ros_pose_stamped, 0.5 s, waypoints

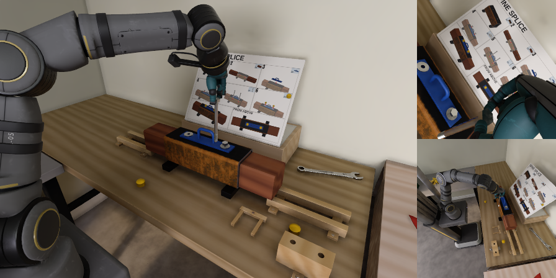R 521 -94 1123, 0 -1 -100, 97 24 0, 5, tips 15 26 90, 15 50 91, 5 37 53. Base. Camera 18 -418 1348, 72 50 -48, 57 -82 -2
pose: {position: {x: 0.5214, y: -0.0943, z: 1.1234}, orientation: {x: 0.615, y: 0.789, z: -0.001, w: 0.002}}
gripper: {position: 0.0055}
thumb: {thumb_x: 0.0149, thumb_y: 0.0257, thumb_z: 0.0899}
index: {index_x: 0.0151, index_y: 0.0501, index_z: 0.0912}
middle: {middle_x: 0.0054, middle_y: 0.0374, middle_z: 0.0530}
base: {forward: 0.0000, left: 0.0000, turn_left: 0.000}

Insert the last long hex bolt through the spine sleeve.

pose: {position: {x: 0.5921, y: 0.0603, z: 1.1078}, orientation: {x: 0.508, y: 0.862, z: 0.001, w: 0.000}}
gripper: {position: 0.0000}
thumb: {thumb_x: 0.0155, thumb_y: 0.0325, thumb_z: 0.0870}
index: {index_x: 0.0162, index_y: 0.0436, index_z: 0.0881}
middle: {middle_x: 0.0054, middle_y: 0.0375, middle_z: 0.0529}
